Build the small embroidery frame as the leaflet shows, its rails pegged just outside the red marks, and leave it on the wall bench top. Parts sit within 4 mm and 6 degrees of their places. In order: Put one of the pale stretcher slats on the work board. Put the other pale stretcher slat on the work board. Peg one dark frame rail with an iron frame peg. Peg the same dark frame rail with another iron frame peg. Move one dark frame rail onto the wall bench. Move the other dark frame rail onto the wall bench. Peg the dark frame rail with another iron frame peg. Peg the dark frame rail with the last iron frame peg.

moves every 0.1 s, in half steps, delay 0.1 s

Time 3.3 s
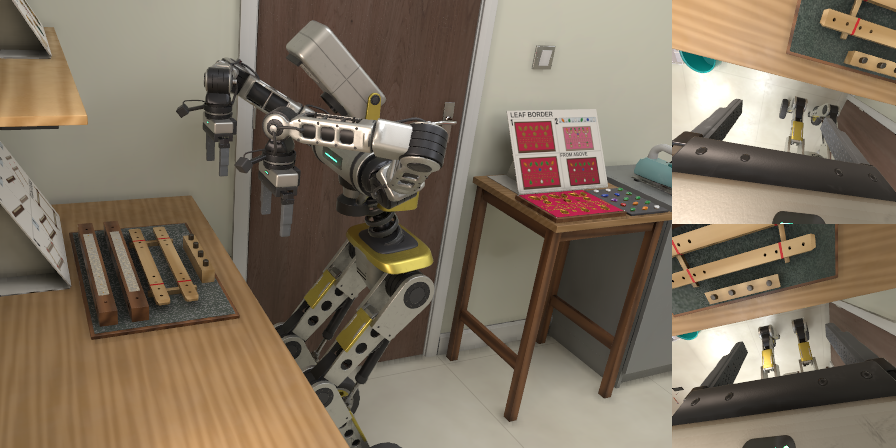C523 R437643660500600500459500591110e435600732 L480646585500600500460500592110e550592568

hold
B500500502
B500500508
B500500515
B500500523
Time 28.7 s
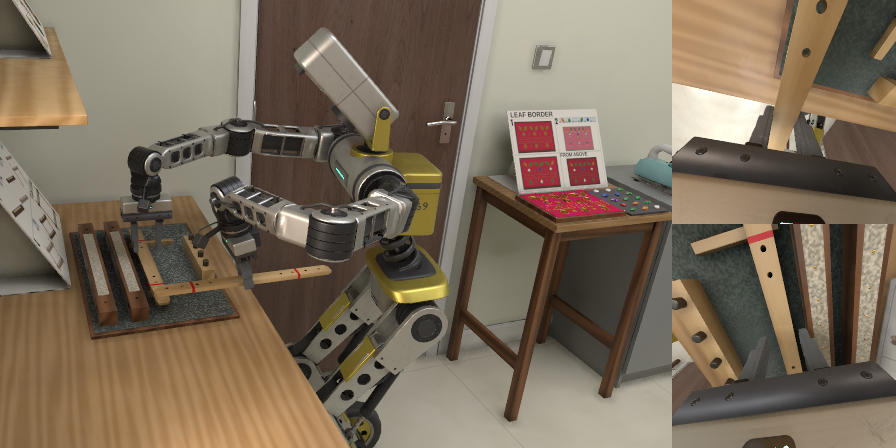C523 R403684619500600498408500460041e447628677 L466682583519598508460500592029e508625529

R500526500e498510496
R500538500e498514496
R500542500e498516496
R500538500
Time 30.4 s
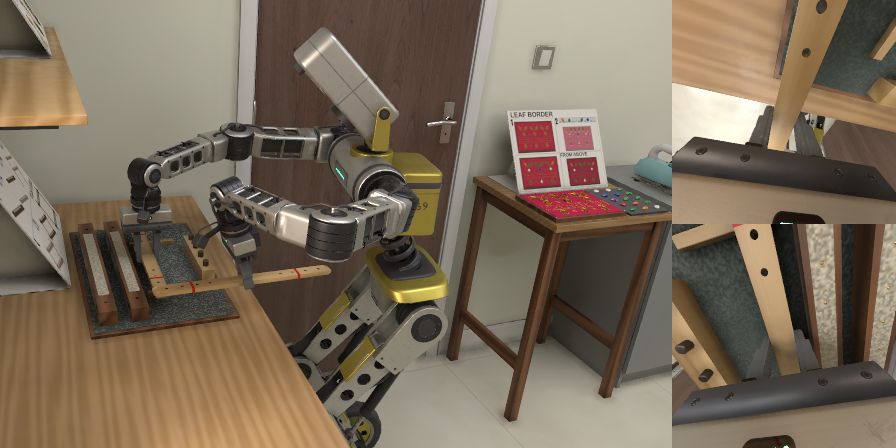C523 R404686620501600498407500464029e446629679 L466682583519598508460500592029e508625529

R510458535500526500500
R516486546502534499500
R517500549501536497500e491484564
R516502550499536498500e495480563
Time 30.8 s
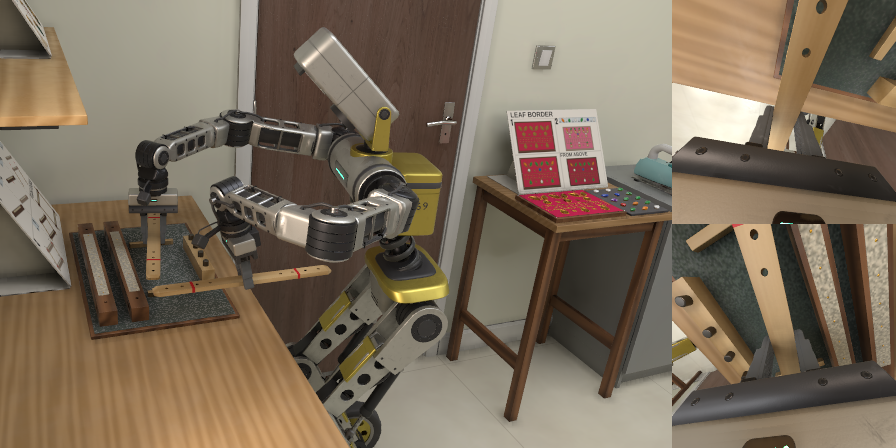C523 R407682629501600498401500485029e444624691 L466682583519598508460500592029e508625529

R517502552500538500500e497486562
R518500551500538500500
R517500549499536498500
R517502549501536497500
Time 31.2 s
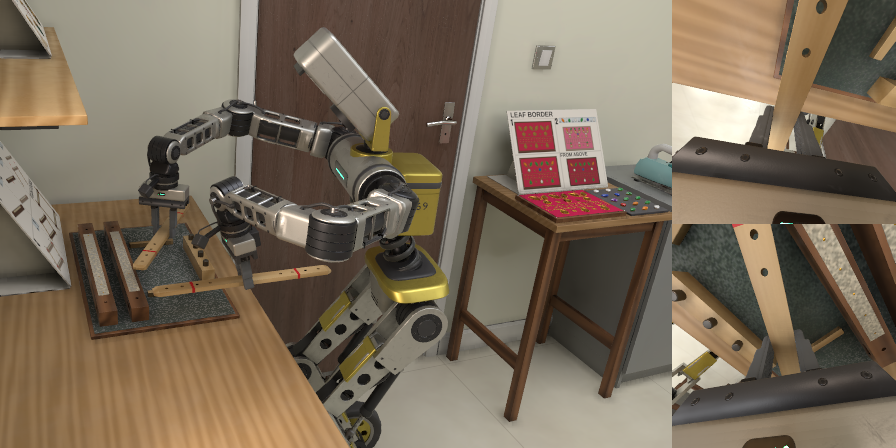C523 R410683640500600497401500513029e443621705 L466682583519598508460500592029e508625529

R516500550502538499500
R516500550500538500500
R518500551500538500500
R518502551502536499500e513490549 L501500502
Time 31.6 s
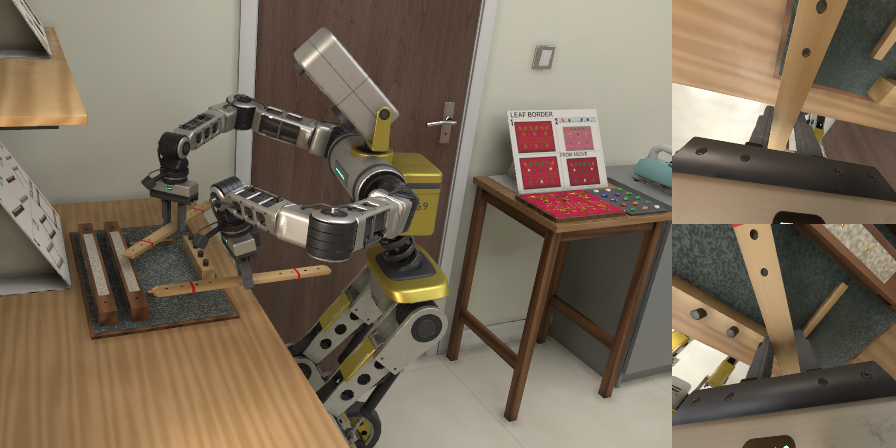C523 R415683652499600498410500544029e445620717 L466682583519598508460500592029e508625529

R517502549502536499500e515490548 L498502505
R517500549499538498500e516490546 L495506509
R516500550499538498500e518498551 L492510515
R516500550500536500500e519500548 L491512522
